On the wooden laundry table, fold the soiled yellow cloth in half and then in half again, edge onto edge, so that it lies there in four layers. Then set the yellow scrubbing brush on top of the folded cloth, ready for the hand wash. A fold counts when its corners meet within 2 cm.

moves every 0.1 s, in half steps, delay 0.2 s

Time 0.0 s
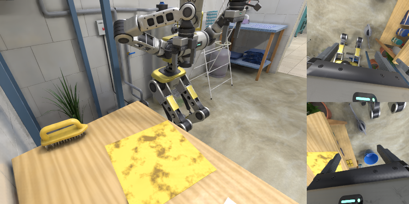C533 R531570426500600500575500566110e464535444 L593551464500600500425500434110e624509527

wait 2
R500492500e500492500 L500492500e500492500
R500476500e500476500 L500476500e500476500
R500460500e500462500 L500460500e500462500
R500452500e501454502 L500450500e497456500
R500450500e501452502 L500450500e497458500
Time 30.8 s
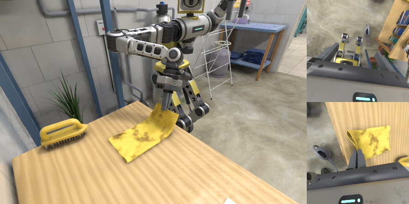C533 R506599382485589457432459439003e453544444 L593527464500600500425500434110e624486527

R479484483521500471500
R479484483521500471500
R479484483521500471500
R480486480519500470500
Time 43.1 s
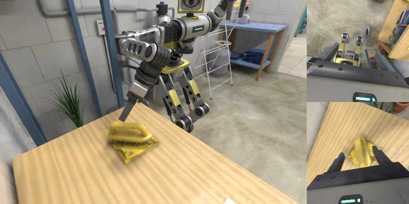C533 R473582361447583484508524597101e465544432 L593527464500600500425500434110e624486527

R507464525481500505500
R505472519485500504500
R503486510492500503500
hold
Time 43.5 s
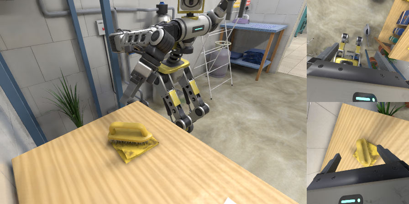C533 R474574367444578471507539592110e459544437 L593527464500600500425500434110e624486527

hold
hold
hold
hold
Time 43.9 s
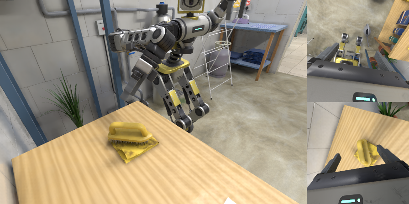C533 R474573367443577470507540591110e459544437 L593527464500600500425500434110e624486527

hold
hold
hold
hold
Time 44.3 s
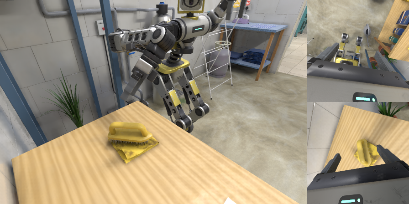C533 R474573367444577470507540591110e459544437 L593527464500600500425500434110e624486527

hold
hold
hold
hold
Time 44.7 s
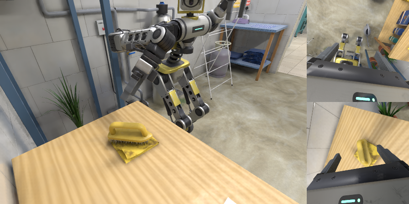C533 R474573367444577470507540591110e459544437 L593527464500600500425500434110e624486527

done
